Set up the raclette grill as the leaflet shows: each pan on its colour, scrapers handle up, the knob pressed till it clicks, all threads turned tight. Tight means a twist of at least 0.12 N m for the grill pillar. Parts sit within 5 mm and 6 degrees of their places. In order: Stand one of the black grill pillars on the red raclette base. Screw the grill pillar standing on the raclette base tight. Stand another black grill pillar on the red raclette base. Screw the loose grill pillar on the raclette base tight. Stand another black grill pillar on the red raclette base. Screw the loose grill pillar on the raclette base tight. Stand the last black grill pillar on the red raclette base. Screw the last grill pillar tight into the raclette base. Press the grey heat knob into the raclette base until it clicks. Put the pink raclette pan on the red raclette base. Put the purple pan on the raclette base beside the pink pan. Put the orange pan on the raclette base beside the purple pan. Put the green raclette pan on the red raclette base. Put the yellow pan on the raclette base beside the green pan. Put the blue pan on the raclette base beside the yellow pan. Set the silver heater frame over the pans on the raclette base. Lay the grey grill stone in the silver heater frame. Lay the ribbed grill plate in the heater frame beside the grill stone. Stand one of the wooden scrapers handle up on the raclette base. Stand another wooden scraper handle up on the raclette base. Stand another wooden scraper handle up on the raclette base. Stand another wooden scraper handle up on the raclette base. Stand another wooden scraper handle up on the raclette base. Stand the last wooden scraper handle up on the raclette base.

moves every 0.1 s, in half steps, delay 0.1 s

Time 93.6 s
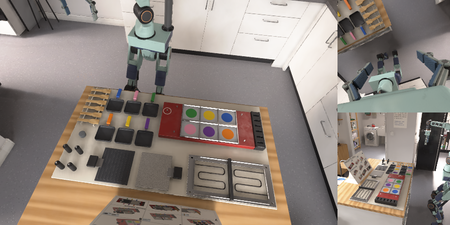C555 R397640485500600500404500529138e455583550

hold
B501501500
B504505502
B508510504
B512515505
B516520507
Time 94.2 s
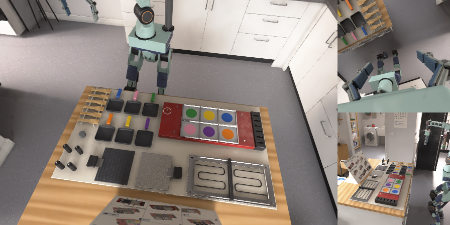C555 R399640483500600500404500528138e457583548

B519524508
B522528510
B524531511
B526533511
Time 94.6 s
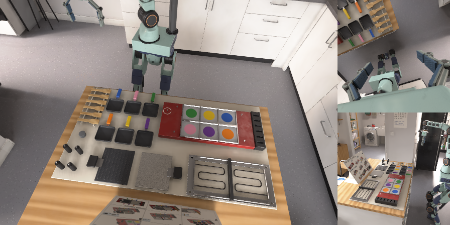C555 R409640470500600500403500526138e465583537

B528534512
B529536513
B529537513
B528536512
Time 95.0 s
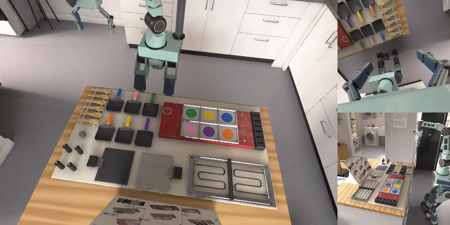C555 R424640452500600500402500522138e477583521

B528535512
B527534512
B525532511
B522529510
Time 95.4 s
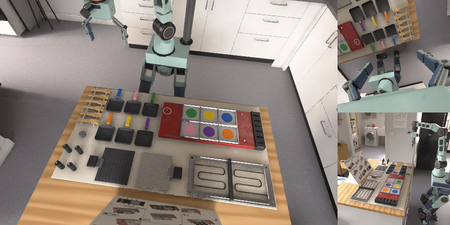C555 R440640434500600500402500519138e491583505

B520525509
B517521507
B513516506
B509512504
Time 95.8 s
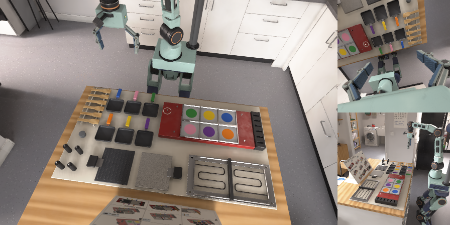C555 R452640422500600500401499516138e501583494

B506507502
hold
hold
hold
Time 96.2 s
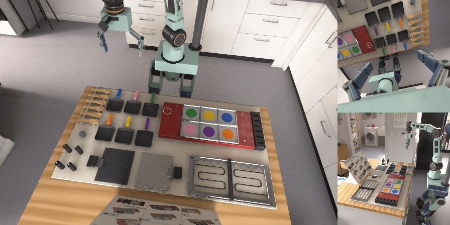C555 R456640418500600500401499515138e504583490

hold
hold
R493508491498504499500
R484518478496510501500
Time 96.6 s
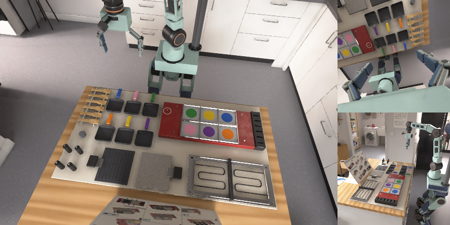C555 R456640418500600500401500515138e504583490

R470534458493516502500
R457546441490522503500
R445558426488530504500
R438568415485534506460
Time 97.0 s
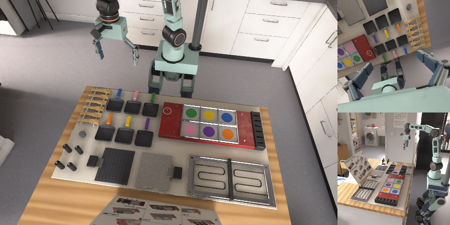C555 R450647409498600496404500527138e498584486

R436570410485536507460
R435570412485536507460
R435570412484536509460
R433570411486536510460
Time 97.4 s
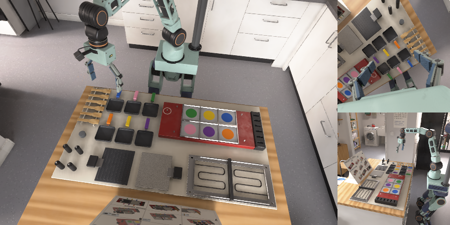C555 R438660393493599488412500548125e487590475

R436568410485536512460
R434570409487536512460
R435570412487534512466
R435570412488534515500
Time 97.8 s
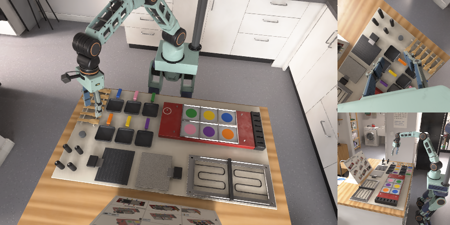C555 R422677371481597483431499573061e478600459

R435570414488536515500
R438568417490534516500
R446558430494528513500
R460546446494522511500
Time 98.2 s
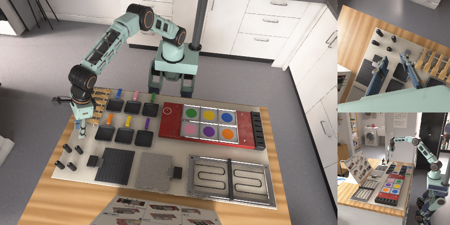C555 R408692353467593483452499588042e474618440

R473530467495514509500
R486516485496506505500
R494506494
hold
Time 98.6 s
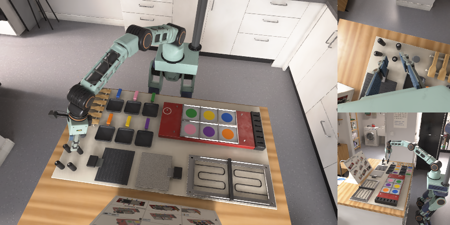C555 R402700345461591485462499593042e473631431

hold
hold
hold
hold
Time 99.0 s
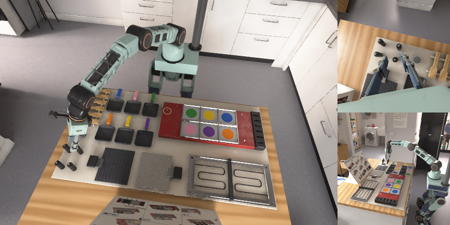C555 R402700344461591484463500593042e473631431

R502508501
R504520501
R504534501
R502546501
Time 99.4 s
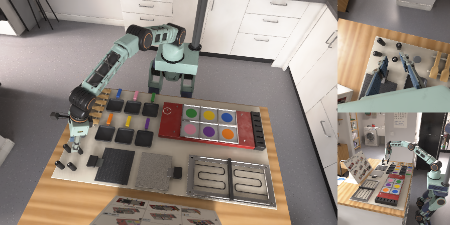C555 R402703345461591484463500593042e473631432

R500550500
R500546500e491510501
R500532500
R499518502
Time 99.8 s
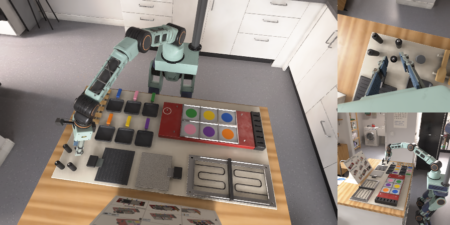C555 R402713345461591484463500593042e472633431

hold
hold
R500500500
R500500500500500500469
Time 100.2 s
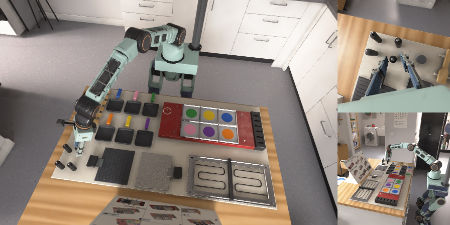C555 R402714345460591484463500593042e472633431

hold
hold
hold
hold
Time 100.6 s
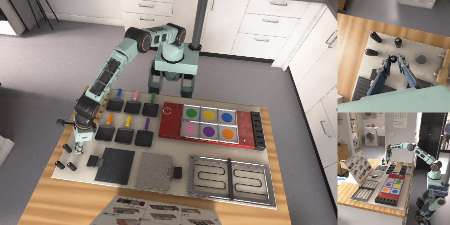C555 R402714345460591484463500593021e472633431

hold
hold
hold
R503494499
R508486501500498500500
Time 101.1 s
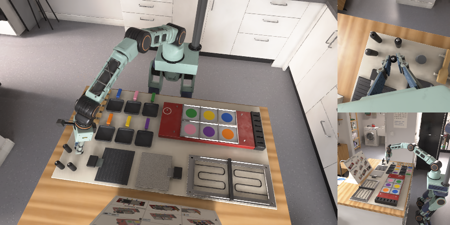C555 R402714345461591484463500593020e472633431

R525476507500492500500
R545470511500484500500
R574468519500476500500
R597470525500468500500
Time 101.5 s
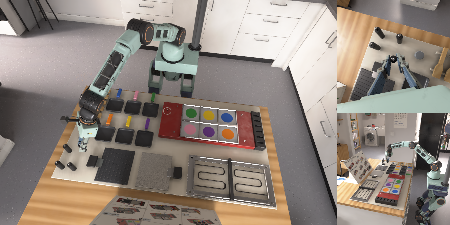C555 R409709346462590481455500589020e474625434

R613472529500462500500
R617476530503460499500
R620480531503460497500
R621482529503460497500
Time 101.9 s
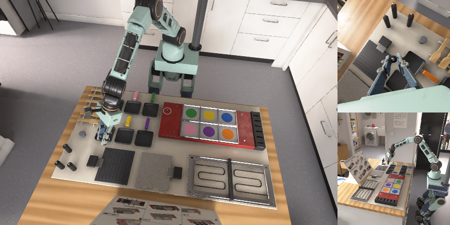C555 R434703353468590470431500572020e484606447

R623482530503458499500
R623484530503458499500
R620486531503460499500
R620486531503460499500
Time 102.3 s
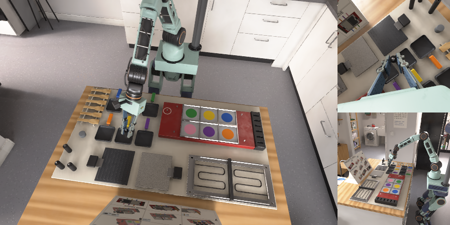C555 R461699359479590462412499548020e492595459

R623486530501458498500e516476546
R621490529501458498500
R621492529503458497500
R623492530503458497500
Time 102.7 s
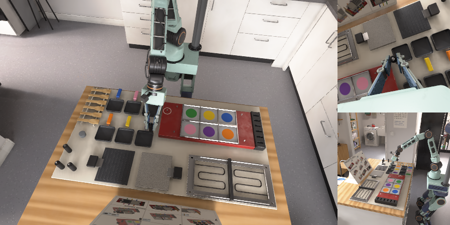C555 R488697366491590458402499518020e497589470

R623494530501458498500
R623494530501458498500
R621496529503460499500
R623498530503460499500
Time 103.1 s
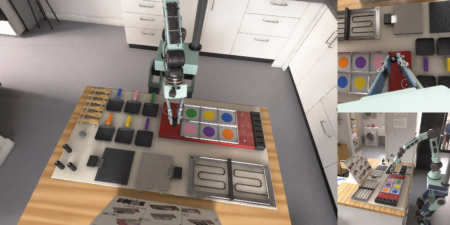C555 R515695373505590458401499487020e502586476

R625498531501458498500
R624500532501456498500
R623502530501458498500
R623502530501458498500
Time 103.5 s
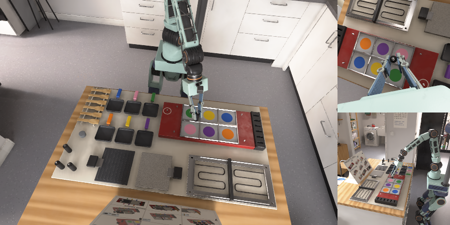C555 R539695379516591461408499460020e505585477

R623502530501458498500e496510469
R624506532501458498500e495514458
R624508532501458498500e503518450
R622508532501458498500e510520446
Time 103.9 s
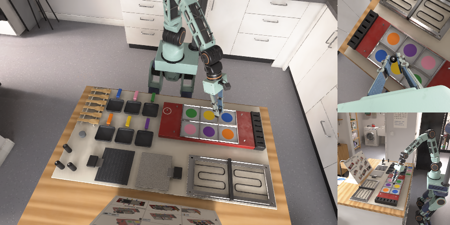C555 R569696387528591470428499431020e506587471

R620510531500460500500e516524442
R613512529500462500500e521528440
R595512525501468498500
R571512520501476498500
